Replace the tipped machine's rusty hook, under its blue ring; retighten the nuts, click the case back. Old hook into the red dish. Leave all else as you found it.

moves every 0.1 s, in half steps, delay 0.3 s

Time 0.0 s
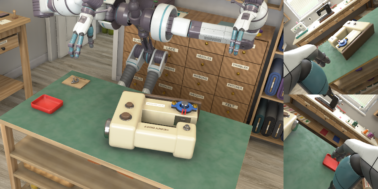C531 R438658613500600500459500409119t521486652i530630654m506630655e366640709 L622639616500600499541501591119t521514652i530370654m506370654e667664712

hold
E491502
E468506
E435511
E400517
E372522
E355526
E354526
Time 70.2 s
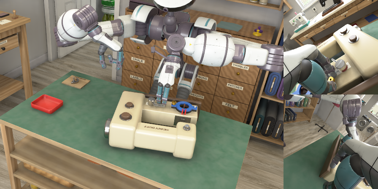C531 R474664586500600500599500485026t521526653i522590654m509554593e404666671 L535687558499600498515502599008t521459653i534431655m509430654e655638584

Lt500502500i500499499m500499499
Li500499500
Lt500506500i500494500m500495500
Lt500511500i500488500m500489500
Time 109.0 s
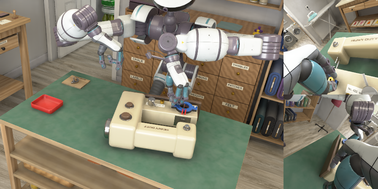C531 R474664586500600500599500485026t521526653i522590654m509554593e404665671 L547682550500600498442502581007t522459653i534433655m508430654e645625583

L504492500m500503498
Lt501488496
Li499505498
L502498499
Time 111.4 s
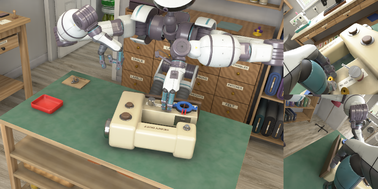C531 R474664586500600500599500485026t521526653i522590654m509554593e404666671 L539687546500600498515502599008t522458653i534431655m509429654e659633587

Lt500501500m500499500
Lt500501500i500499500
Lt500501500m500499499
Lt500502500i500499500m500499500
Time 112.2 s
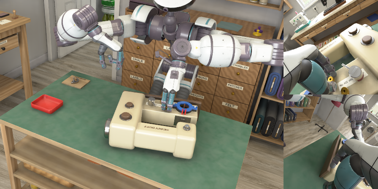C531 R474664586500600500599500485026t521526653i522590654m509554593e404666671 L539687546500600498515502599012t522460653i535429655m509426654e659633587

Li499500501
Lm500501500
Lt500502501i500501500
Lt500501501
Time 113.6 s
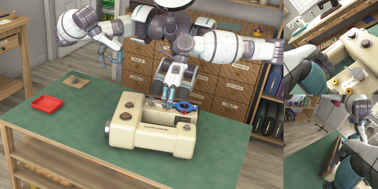C531 R474664586500600500599500485026t521526653i522590654m509554593e404666671 L540680546500600498524502597055t521482653i533406655m509406655e661632588

L534500505501534502500t500509500i500491500m500491500
L531502504501532502500t500504500
L530504503503530501500
L529502503502528499500
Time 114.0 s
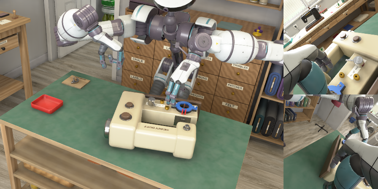C531 R474664586500600500599500485026t521526653i522590654m509554593e404666671 L549676547499600498553502585081t521494653i534392655m509392655e674636596

L523504502500524500500
L520506504500520500500
L517508503501520502500
L517508503503518501500
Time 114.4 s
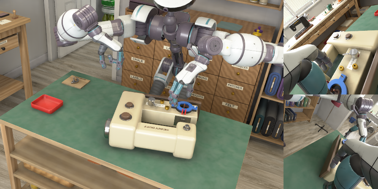C531 R474664586500600500599500485026t521526653i522590654m509554593e404666671 L555677548499600498570502572087t521496653i534389655m509388655e682641601

L513512500502512499500
L507512501502506499500
L503516501500504500500
L502516499500504500500e504498504
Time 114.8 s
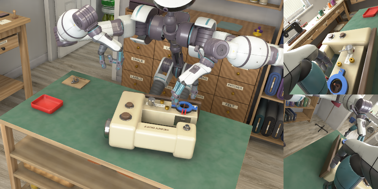C531 R474664586500600500599500485026t521526653i522590654m509554593e404666671 L558678549498600499579502562087t521496653i534389655m509388655e686644604

L502516499
L502514499
L501516502
L500516500
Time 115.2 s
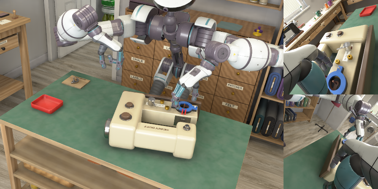C531 R474664586500600500599500485026t521526653i522590654m509554593e404666671 L559681548499600499580502559087t521496653i534389655m509388655e686645604

L500514500
L500512500
L500508500
L500506500
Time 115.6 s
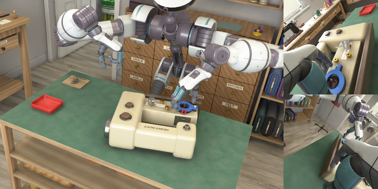C531 R474664586500600500599500485026t521526653i522590654m509554593e404665671 L559684549499600499580502559087t521496653i534389655m509388655e687646605

hold
hold
hold
L498500501t500496500i500502500m500503500
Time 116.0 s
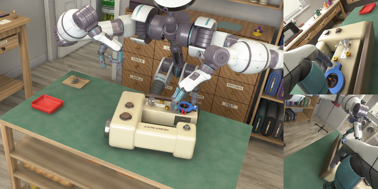C531 R474664586500600500599500485026t521526653i522590654m509554593e404665671 L559686549499600499580502559087t521496653i534389655m509388655e687646605

L498502501t500495500i500504500m500505500
Lt500495500
Lt500495500i500504500m500505500
Lt500496500i500504500m500505500
Lt500496500i500504500m500505500
Lt500501500i500504500m500505500
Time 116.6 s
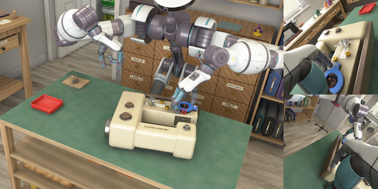C531 R474664586500600500599500485026t521526653i522590654m509554593e404665671 L559686549499600499580502559079t521491653i534392655m509393655e687646604

Li500504500m500505500
Li500504500m500505500
Li500504500m501500500
L501500502i500505500m500499500
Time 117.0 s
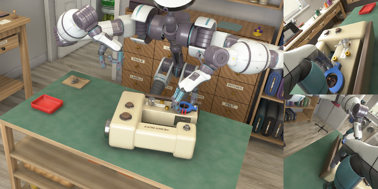C531 R474664586500600500599500485026t521526653i522590654m509554593e404665671 L559686549499600499580502559071t521489653i533397655m509399655e687646605

Li500505500
Lt500496500i500501499m500503499
Lt501493500i500503499m500505499
hold
Lt500494500i500504500m500505500
Lt500493500i500505500
R508500498t500503500i500498500 L500492500t500492500m500506499
R522502491t500506500i501494500 L500476500t500492500i499505500
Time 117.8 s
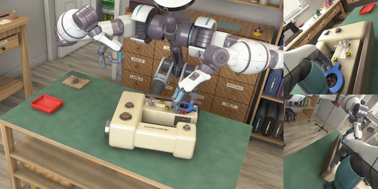C531 R474664586500600500599500485026t521526653i522590654m509554593e404665671 L559686549499600499580502559067t521488653i534401654m509401654e687646605

R546504481t500510500i501491500 L500460496500502500500t501490500i499507500m500507499
R570506469t500503500i500496500 L499452489500504500500t501489499m500507499
R588506462t501509498i501491498m500500498e537492445 L494458470500510500500
R597508458t500499500i499500500m500501500e545490439 L486468442500520500500e468482476
R601508456t500502501i500498501m500500501e549490437 L478478417500530500500e453484461
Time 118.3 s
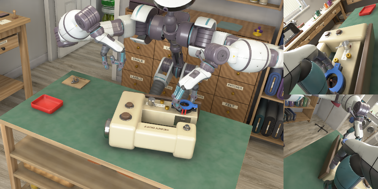C531 R478664584500600500599500485018t522531653i523585655m509554593e406666669 L559682549499600499581502559065t521488653i534402655m509402654e687646604

R603508455t499500501i500500501m500500501e554494435 L474486399500534500500e441488449
R603508455t499503500i500497500e558494437 L473496393500536500500e427496445
R603508455t501514496i502485496m500500498e561494438 L473498388500538500500e419500442
R601508456t500501500i500499500m499500500e562492442 L473500393500538500500e411502444
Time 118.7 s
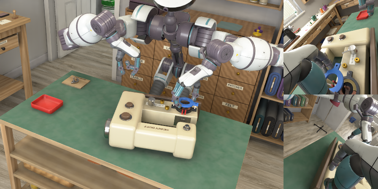C531 R497666576500600500599500485013t522535653i523582655m509555593e415664656 L556675539499600499588502548065t522488653i534403655m509403655e681642599

R601508456t501506499i501495499m500500499e565492443 L474500399498534501500e408504446
R602506458t501513496i502488496m500500496e569490445 L478498417498526501500e418502458
R604506457t500498501i500501501m500500501e573492445 L485500440498516501500
R604506457t499492502i498508502m500500502e577490448 L492496466497508499500
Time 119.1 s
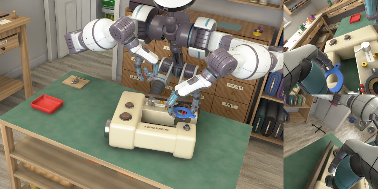C531 R517668567500600501599501485000t522543651i524572653m508554592e427662644 L551675517499600501597501524065t522488653i534403655m509403655e664642588

R604508457i498511503e577494452 L496500484
R600510458e579490453
R595518461e574496460 Lt499488499
R575522467e561498469
